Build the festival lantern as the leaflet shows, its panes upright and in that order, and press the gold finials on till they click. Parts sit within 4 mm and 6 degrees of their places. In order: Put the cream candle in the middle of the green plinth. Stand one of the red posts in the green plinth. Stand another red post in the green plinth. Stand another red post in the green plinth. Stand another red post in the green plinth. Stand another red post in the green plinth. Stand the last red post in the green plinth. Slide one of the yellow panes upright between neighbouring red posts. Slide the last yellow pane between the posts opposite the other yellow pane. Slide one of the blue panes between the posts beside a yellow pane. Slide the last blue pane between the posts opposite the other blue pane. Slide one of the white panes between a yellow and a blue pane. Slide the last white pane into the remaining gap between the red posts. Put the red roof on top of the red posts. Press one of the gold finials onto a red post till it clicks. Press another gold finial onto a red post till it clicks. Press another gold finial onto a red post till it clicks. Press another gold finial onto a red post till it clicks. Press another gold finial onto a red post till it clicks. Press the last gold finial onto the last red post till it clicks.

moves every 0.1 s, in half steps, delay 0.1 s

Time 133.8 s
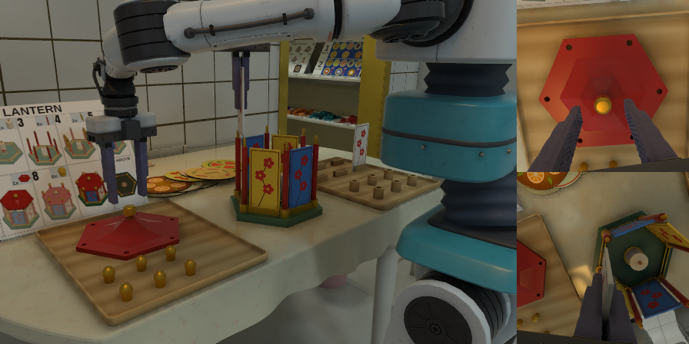C515 R493530496500600500598500520004e566461512 L435569456500600500570500571056e468490391

R500610500
R500606500
R500598500
R500578500
R499556498503500501500
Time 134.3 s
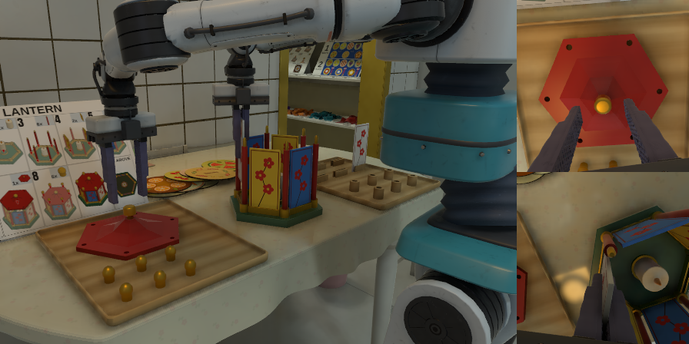C515 R493561496500600500598500519004e564479513 L435569456500600500570500571056e468490391

R499536498504500501500
R498524501504500501500
R499514498
R502508493
R501506496498500501500
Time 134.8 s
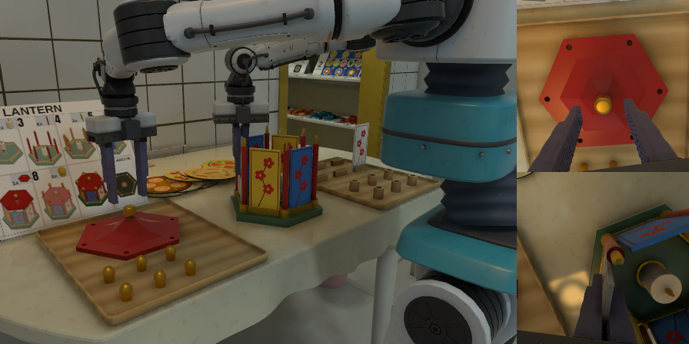C515 R493567496500600502598500519004e564482511 L435569456500600500570500571056e468490391

R499506503496500499500
R504504505
R506504504
R503506503
R498504501
